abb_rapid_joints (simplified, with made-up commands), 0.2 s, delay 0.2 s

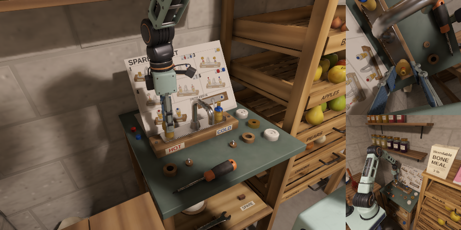R joints -29 41 -14 95 13 45 111, 534 167 104, 0 0 -100, -97 22 0, 44. Torso joints 402. Base. Camera 24 357 474, 78 -32 -54, -43 -90 -8
MoveAbsJ [-28.7,41.3,-14.3,94.9,13.2,45.4,111.4], v10, fine, tool0;
g_MoveTo 44.3;
Set_torso [402.4];
Set_base [0.0,0.0,0.0];

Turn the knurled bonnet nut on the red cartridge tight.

MoveAbsJ [-27.7,41.2,-13.1,94.9,12.1,45.2,107.2], v30, fine, tool0;
g_MoveTo 51.7;
Set_base [-0.1,0.0,0.0];
